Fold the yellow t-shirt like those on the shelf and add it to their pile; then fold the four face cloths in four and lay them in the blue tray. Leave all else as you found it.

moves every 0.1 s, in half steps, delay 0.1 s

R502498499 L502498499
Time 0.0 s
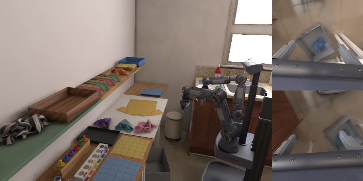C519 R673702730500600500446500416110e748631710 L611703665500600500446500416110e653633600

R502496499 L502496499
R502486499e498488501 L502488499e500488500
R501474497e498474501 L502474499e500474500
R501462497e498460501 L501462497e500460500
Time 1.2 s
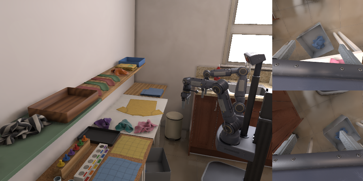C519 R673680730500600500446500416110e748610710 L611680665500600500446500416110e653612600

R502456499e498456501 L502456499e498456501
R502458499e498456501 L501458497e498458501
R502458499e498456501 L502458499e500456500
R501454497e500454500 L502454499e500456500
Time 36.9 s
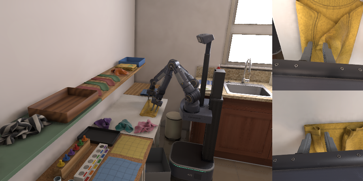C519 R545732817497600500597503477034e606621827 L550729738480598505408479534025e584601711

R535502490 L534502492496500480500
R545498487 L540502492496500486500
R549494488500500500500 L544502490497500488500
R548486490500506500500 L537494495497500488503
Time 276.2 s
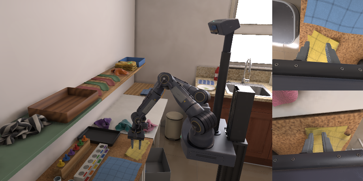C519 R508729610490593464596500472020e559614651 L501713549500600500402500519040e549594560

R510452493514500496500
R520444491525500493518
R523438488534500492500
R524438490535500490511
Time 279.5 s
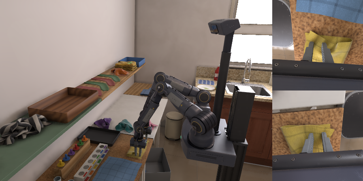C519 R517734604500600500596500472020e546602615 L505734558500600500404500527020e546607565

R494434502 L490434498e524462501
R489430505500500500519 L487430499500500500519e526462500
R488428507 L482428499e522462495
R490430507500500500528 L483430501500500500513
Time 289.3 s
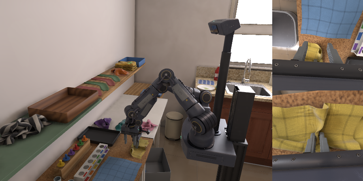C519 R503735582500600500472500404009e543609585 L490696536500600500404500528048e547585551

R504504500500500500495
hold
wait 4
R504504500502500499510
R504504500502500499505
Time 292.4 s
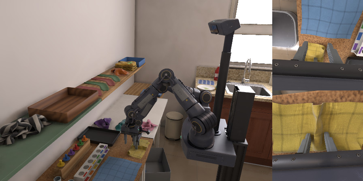C519 R503735583499600500472500404033e543609585 L490696536500600500404500528048e547585551

hold
R504502500499500498506
hold
hold
hold
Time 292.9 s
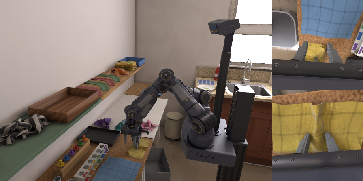C519 R503735582500600500472500404039e543609585 L490696536500600500404500528048e547585551

R502502499500500500506
hold
hold
hold
R503502501500500500505
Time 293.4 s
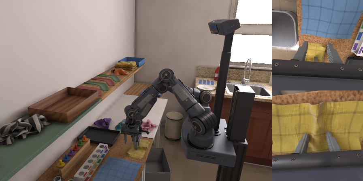C519 R503735582500600500472500404045e543609585 L490696536500600500404500528048e547585551

hold
hold
hold
R504502500500500500506
hold
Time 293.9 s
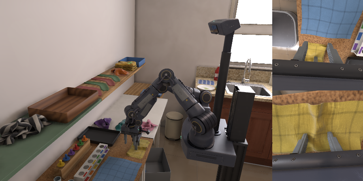C519 R503735582500600500472500404055e543609585 L490696536500600500404500528048e547585551

hold
hold
R504502500500498500505
hold
R503502501500500500500
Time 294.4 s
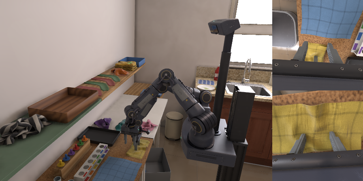C519 R503735582500600500472500404059e543609585 L490696536500600500404500528048e547585551

hold
R503494501
R503482501
R503468501
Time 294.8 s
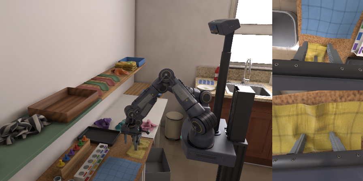C519 R503734583500600500472500404060e544608585 L490696536500600500404500528048e547585551

R502460499
R502468499
R502484499
hold
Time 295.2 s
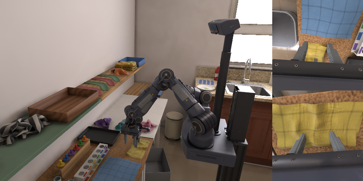C519 R503728582500600500472500404060e545603585 L490696536500600500404500528048e547585551

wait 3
R503498501
hold
R501498502
hold
hold
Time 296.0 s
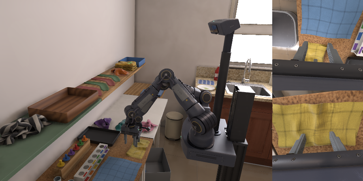C519 R503728583500600500472500404060e545603586 L490696536500600500404500528048e547585551

hold
R504492509500486500500 L503502507
R505484517500470500497 L504506516
R505480522500464500500 L504506520
R507480521500462500500 L504506520500500500497
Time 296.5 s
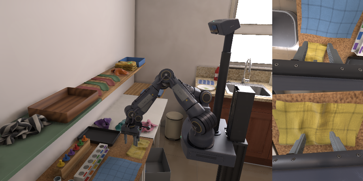C519 R503726585500600500485500401060e546601589 L491697538500600500404500528048e548585552

R506480519500464500500 L504506520
R506482519500464500500 L504508520
R504482520500464500497 L504506520
R505480522500462500495 L504506520
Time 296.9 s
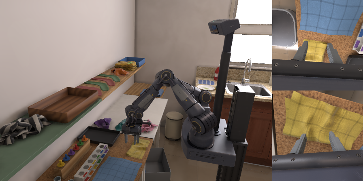C519 R504723589500600500511500401054e547597595 L491698542500600500404500528046e548587554

R504480520500462500500 L504506520
R507480521500464500500 L505508517
R506480519500464500500 L505508517
R505480522500464500497 L504506520e504514516
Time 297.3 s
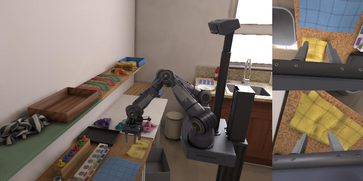C519 R505718594500600500540500408052e548594602 L492700546500600500404500528045e549588556

R504482520500464500500 L504506520500500500497
R505480522500464500500 L504506520
R506480519501464502500 L503506518
R506480519501464502496 L503506518
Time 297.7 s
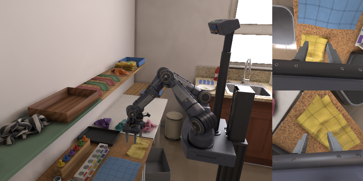C519 R506714598500600500562500421049e550591608 L492702551500600500404500528043e550590559

R504480520502464499500 L505508517
R504482520502464499500 L504508520
R504480520500462500500 L504508520
R506480519500464500497 L503506518
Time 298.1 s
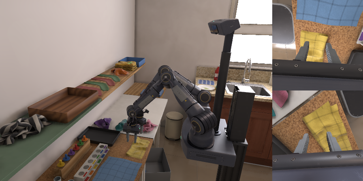C519 R506711602500600500578500437045e553589613 L493703554500600500404500528042e551592560

R505480522500464500500 L505506517
R506482519500464500500 L503506518500500500497
R506480519500464500500 L503506518
R505482517500466500500 L503506518
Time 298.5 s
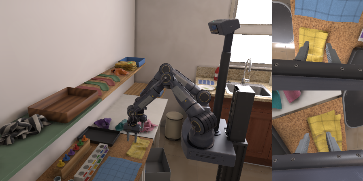C519 R507707607500600500593500463042e556587619 L493705558500600499404500528042e551594562

R503488512500478500500
hold
hold
hold
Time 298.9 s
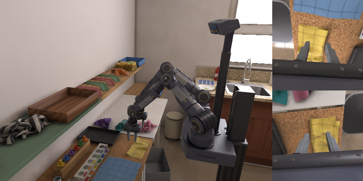C519 R507706608500600500596500472042e557587622 L493706560500600500404500528039e552594563

hold
hold
R495526498500500500496 L493528505e489528509
R486556497500500500494 L485556511501500502496e476552515
R480574500 L479576513
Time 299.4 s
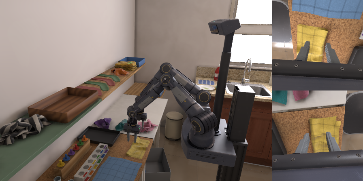C519 R506711608500600500596500472042e553591621 L492711561500600500404500528039e550599564

R480570500 L479570511500500500494
R484570498 L483572512
R484568498501500502497 L483566512
R490552498 L490552507e484546503
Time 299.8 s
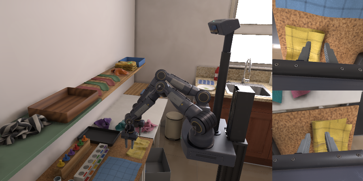C519 R501728608500600500596500472033e547604620 L487728564500600499404501528033e543612565

R497534499 L496534502e490532502
R502524499 L502524499e492524501
R502522499 L502522499e491522499
R502520499 L500518500e493518499
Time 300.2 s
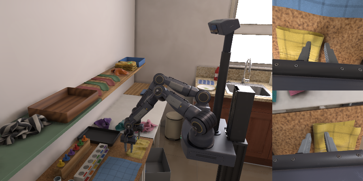C519 R501732608500600500596500472033e544609619 L487733564500600499404500528033e541617565

R500512500 L502514499e496514500
R500508500 L502508499e496512500
R501506497 L502506499e496510500
L502504499e497506499
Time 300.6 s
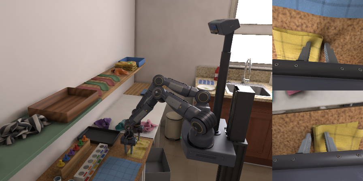C519 R501735608500600500596500472033e544611619 L487735564500600499404500528033e541619565

Le497506499
R502502499
hold
hold
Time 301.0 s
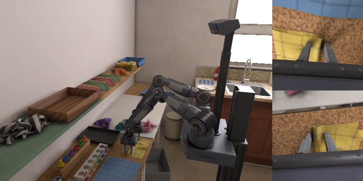C519 R501735608500600500596500472033e544611619 L487735564500600499404500528033e541619565

R502500499500500500496 L502502499503500501495
hold
hold
L502502499500500500500
R502502499500500500496 L499502498500500500496
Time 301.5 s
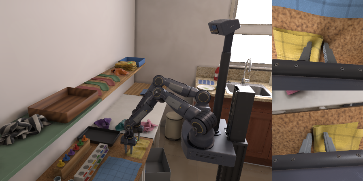C519 R501735608500600500596500472029e544611619 L487735564500600500404500528029e541619565

hold
hold
R499500498501500502496 L500502500501500502495
hold
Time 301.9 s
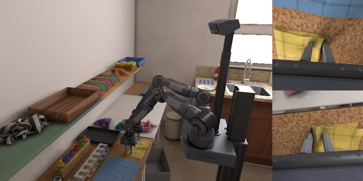C519 R502735608500600500596500472021e544611619 L487735564501600500404501528021e540619565

R500500500500500500497
hold
hold
hold
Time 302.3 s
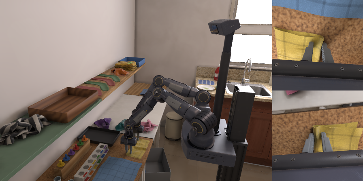C519 R501735608501600500596499472018e544611619 L487735564500600500404500528020e540619565

R500500500501500502497 L499502498501500502494
hold
hold
hold
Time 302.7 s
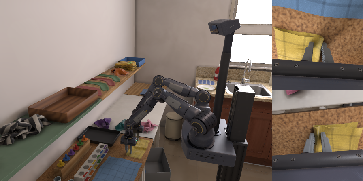C519 R501735608500600500596500472016e544611619 L487735564500600500404500528020e540619565

hold
hold
R500500500500500500495 L500502500500500500496
hold
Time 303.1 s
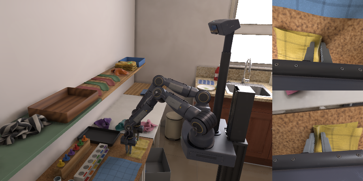C519 R501735608500600500596500472016e544611619 L487735564500600500404500527012e540619565

hold
hold
hold
hold
